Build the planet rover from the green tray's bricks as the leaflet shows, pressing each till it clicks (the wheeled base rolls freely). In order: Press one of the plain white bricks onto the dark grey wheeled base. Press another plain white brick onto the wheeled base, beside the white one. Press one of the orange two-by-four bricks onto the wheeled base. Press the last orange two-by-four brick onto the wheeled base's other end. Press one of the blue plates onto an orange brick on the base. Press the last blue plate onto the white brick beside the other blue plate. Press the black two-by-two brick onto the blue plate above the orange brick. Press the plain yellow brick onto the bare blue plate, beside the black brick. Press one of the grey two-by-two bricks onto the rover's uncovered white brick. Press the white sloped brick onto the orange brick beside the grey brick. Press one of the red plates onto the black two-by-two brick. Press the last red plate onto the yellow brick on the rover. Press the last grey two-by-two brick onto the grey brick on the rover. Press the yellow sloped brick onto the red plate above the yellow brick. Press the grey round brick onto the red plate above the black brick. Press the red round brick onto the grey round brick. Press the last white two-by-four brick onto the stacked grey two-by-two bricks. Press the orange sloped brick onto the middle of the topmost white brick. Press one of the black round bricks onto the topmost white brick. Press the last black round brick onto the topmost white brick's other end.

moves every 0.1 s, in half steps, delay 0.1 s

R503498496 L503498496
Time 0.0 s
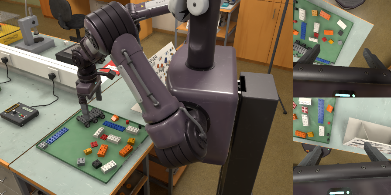C535 R479674551500600500524500597110e550584538 L444662457500600500477500403110e479558390

B500499497
B501497490
B503494481
B505491472
B506488463
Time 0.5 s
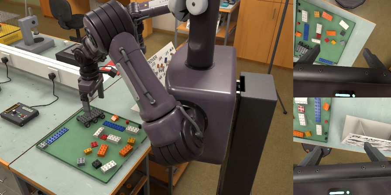C535 R485673555500600500528500596110e554584540 L446662463500600500473500404110e478558394

B507486454
B507484446
L503498496 B508482440
B509479434
B510478429
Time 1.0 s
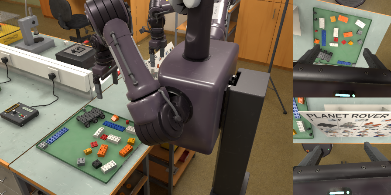C535 R513674575500600500546500589110e576584545 L457662492500600500454500411110e474558416

B510477425
B510476422
B510475421
B511475421
B511475422
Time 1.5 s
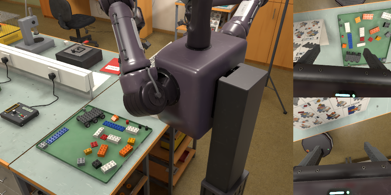C535 R566674593500600500572500569110e619584543 L486662533500600499428500431110e478558457

B510476424
B509477427
B509479431
B509481436
B508483442
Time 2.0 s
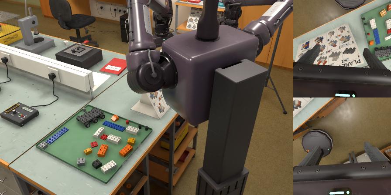C535 R609674594500600500587500549110e645584534 L516662556500600499413499451110e489558482

B507484450
B506487458
B505490467
B504493475
B502495484
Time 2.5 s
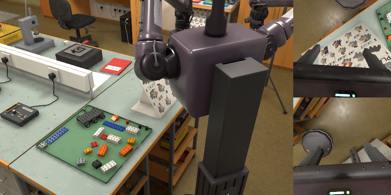C535 R638674589500600500594500533110e666584522 L541662567500600499406499467110e502558502

hold
hold
hold
hold
hold
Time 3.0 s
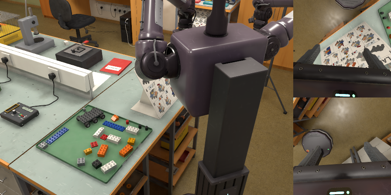C535 R640673588500600500595500532110e667584521 L542662567500600500405500468110e503558503

hold
hold
hold
hold
hold
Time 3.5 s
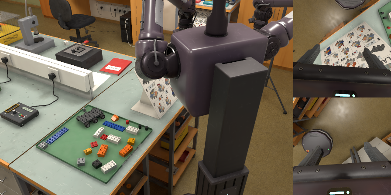C535 R640674588500600500595500532110e667584521 L542662568500600500405500468110e503558503

L500500496
L505502493498496496500
L510504488496494493500
L513506482494490489500
L519508476494488488500
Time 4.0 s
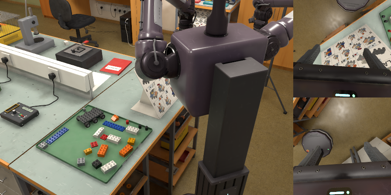C535 R640674588500600500595500532110e667584521 L544663566503600498406502465110e502559504

L524506472490484485500e462520522
L528506467488480481500e452526525
L530502466486476478500e447530523
L532498465483472477500e441534524
L531494464481470476500e436542524
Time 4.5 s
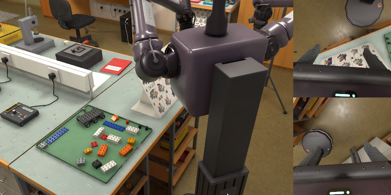C535 R640674588500600500595500532110e667584521 L552665559522597489416513447110e490564508

L529488465478466475500e431550523
L525482466475462475500e426558518
L519478472473460474500e422564514
L510474477470458473500e420572506
L501470481468454474500e419578497
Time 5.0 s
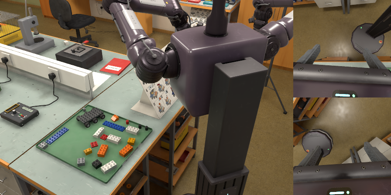C535 R640673588500600500595500532110e667584521 L559660551549585481444514418110e469577512

L489468488465450476500e418586486
L477468494461448477500e420588476
L463474499459446478500e425590465
L448480505459444481500e429588451
L435488505458442484500e434590438
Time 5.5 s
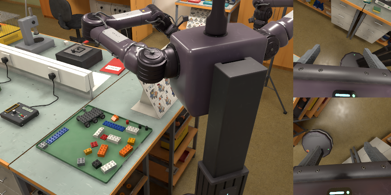C535 R640674588500600500595500532110e667584521 L553653550575564486492487401110e445600506

L422498507456442485500e443584426
L411508503453440488500e449570416
L402518497451440492500e458560407
L396528491453440496500e465548403
L392538484452438498500e473534397
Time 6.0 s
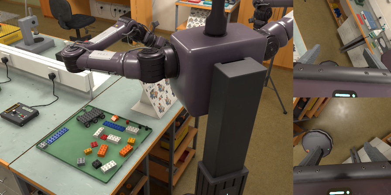C535 R640674588500600500595500532110e667584521 L529655551584554507541446427110e429622483

L388544475451438501500e481520395
L387548465451440505500e489504397
L388550455453442509500e496494403
L393550446455442512500e500480410
L399546436456444514500e506464416
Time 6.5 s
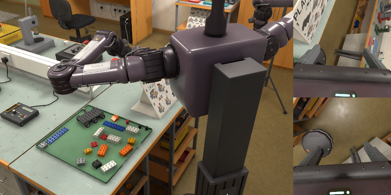C535 R640673588500600500595500532110e667584521 L498668542571565527569428492110e425625453

L403542431457448518500
L408536428458450520500
L416530426461454520500e517448450
L423524425465458523500e517440459
L431518428467462524500e516444471
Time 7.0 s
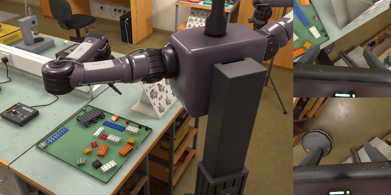C535 R640673588500600500595500532110e667584521 L472678522543586525569450552110e428612432

L438510433472464524500e518446479
L446506436475468525500e518446484
L452500442476474524500e516450496
L457498448480478522500e515454503
L465496455483482520500e513460504
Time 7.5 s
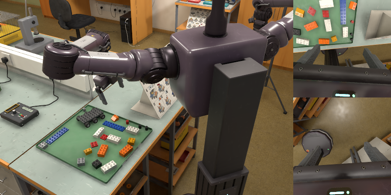C535 R640674588500600500595500532110e667584521 L456680505516598511556482581110e434595426

L471494461487484518500e513468507
L476494467490486515500e511474508
L482496474492490511500e508478507
L486496482493494508500e503484510
L492496489496498505500
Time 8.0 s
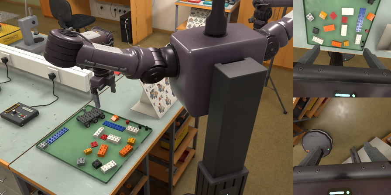C535 R640673588500600500595500532110e667584521 L450679497502600501546498589110e438585426

hold
hold
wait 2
L500500496
L502500495
hold
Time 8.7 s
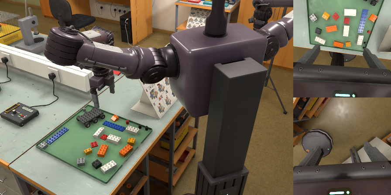C535 R640674588500600500595500532110e667584521 L449679496500600500545500589110e439584427

hold
L500522500
L503550501500498500460
L505578504500498500460
L504596507501500502460
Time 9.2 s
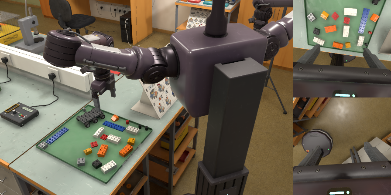C535 R640674588500600500595500532110e667584521 L450686496500600500545500589110e436587429

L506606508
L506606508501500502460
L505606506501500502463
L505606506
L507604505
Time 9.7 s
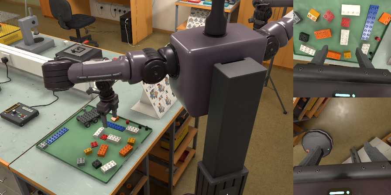C535 R640673588500600500595500532110e667584521 L451716499500600500545500589070e427613437

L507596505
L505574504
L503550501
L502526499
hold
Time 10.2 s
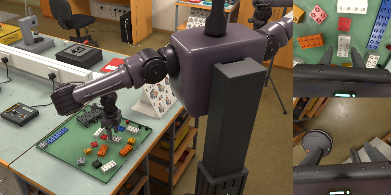C535 R640674588500600500595500532110e667584521 L452737501500600500545501589044e429637437

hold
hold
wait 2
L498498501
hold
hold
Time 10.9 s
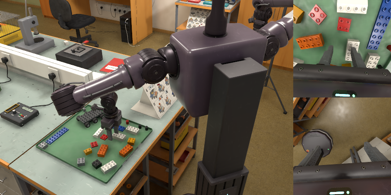C535 R640674588500600500595500532110e667584521 L452737501499600500545500589044e430637437

hold
L514490509
L526484520
L527496522500502500500
L522512516
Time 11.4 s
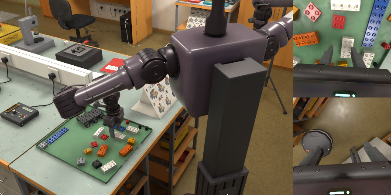C535 R640673588500600500595500532110e667584521 L456735504499600500545500589044e430641438

L513512507
hold
hold
hold
hold
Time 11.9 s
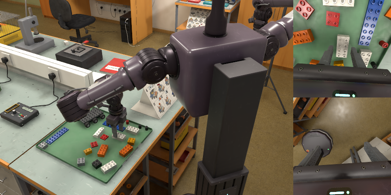C535 R640673588500600500595500532110e667584521 L458737506499600500546500589044e432646440

hold
L499512498
L501526497
L501530497
L501524497
L499512498
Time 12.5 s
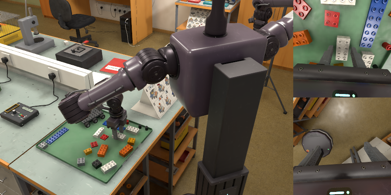C535 R640674588500600500595500532110e667584521 L458742506499600500546500589044e433649440

L499504498
hold
L501500497500500500460
L501498497500500500460
L499498498502500499460
hold
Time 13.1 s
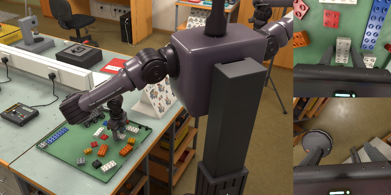C535 R640674588500600500595500532110e667584521 L458744506499600500546501589044e433649440

L501500497500500500460
L501500497500500500469
hold
hold
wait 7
L495484503500502500500
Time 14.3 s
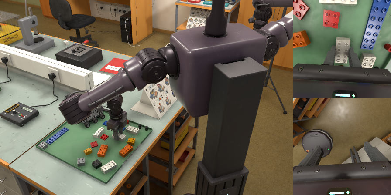C535 R640674588500600500595500532110e667584521 L458744506500600500546500589030e433649440

L485466510500504500500
L463460528500508500500
L441464547500512500500e489490535
L432470556499514498500e486484546
L426472557500514500500e487482552
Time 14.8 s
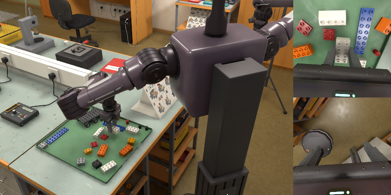C535 R640673588500600500595500532110e667584521 L446735515500600500554500584030e430645446

L426474557500516500500e488484551
L424476558501516502500e491484552
L425480560501516502500e495486559
L426484557500516500500e498486564
L428488556500514500500e501486567
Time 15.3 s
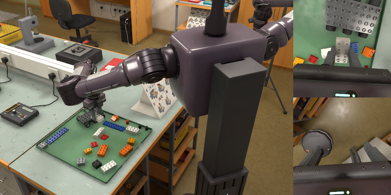C535 R640673588500600500595500532110e667584521 L427729530500600500565500576030e428641458

L431494554501514502500e507492564
L451508539501510502500
L473520521501506502500
L488516506
L497508499
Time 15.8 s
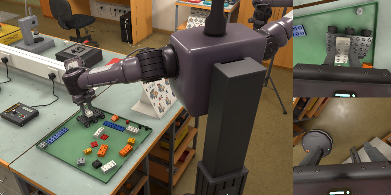C535 R640674588500600500595500532110e667584521 L413731541500600500572500570030e430640473

hold
hold
hold
L503506501
L503510501503502501500
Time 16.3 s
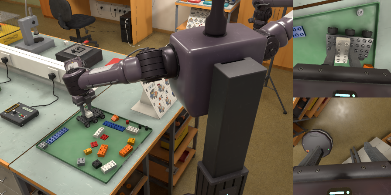C535 R640674588500600500595500532110e667584521 L413732541499600500572500570030e430641473

L502508499
L501506497
L501506497
L501504497
L501506497
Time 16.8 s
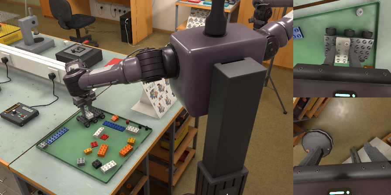C535 R640673588500600500595500532110e667584521 L414735542499600501572500569030e430642473

L501512497
L500520496
L500526496
L499526494
hold
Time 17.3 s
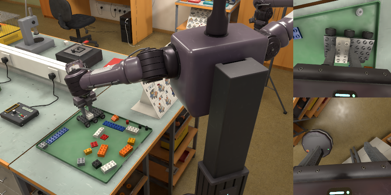C535 R640674588500600500595500532110e667584521 L414736542499600502572500569030e431642473

hold
hold
L500512496
L500502496500500500510
L497500495500500500509
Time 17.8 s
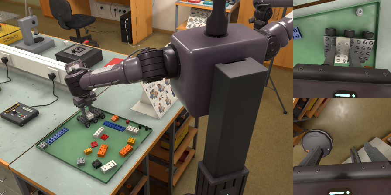C535 R640674588500600500595500532110e667584522 L414736542499600501572500569030e431642474

hold
L501500497
hold
hold
hold
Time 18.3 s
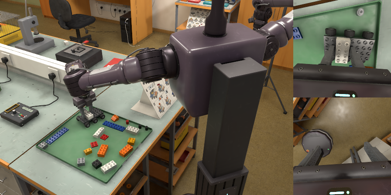C535 R640673588500600500595500532110e667584521 L414736542499600501572500569039e430642473

hold
hold
L501498497
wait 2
L501474497
L502450495500500500537
L511442474
L522448448e480462449
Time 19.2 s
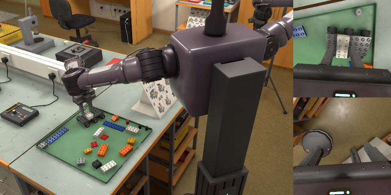C535 R640674588500600500595500532110e667584521 L414729541499600501572500569039e429640471

L533470420500502500500e481460429
L540490404e488464416
L544504398499502498500
L545506400499502498500
L545510400499504498500
